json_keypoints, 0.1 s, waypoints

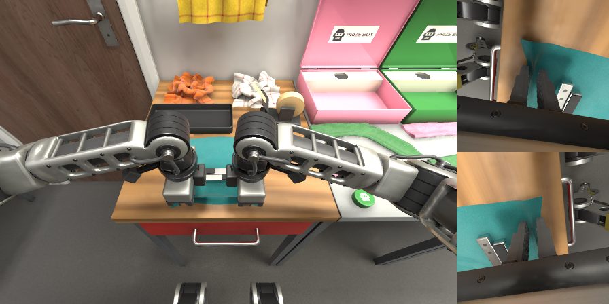R 323 -41 813, 0 0 -100, -100 -1 0, 12. L 324 90 813, 0 0 -100, 100 0 0, 13. Base. Head 0 52. Camera 114 0 1249, 62 0 -79, 0 -100 0
{"right": {"points": [322.5, -40.8, 933.2, 339.1, -40.5, 813.2, 306.7, -40.6, 813.1]}, "left": {"points": [323.9, 90.6, 933.1, 340.5, 90.4, 813.1, 307.7, 90.2, 813.1]}, "base": [0.0, 0.0, 0.000], "head": [0.000, 0.908]}

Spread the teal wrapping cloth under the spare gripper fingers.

{"right": {"points": [322.6, -40.8, 929.2, 337.0, -40.3, 809.2, 308.7, -40.8, 809.2]}, "left": {"points": [323.9, 90.6, 931.1, 336.5, 90.5, 811.2, 311.7, 90.4, 811.1]}, "base": [0.5, 0.0, 0.000], "head": [0.000, 0.914]}
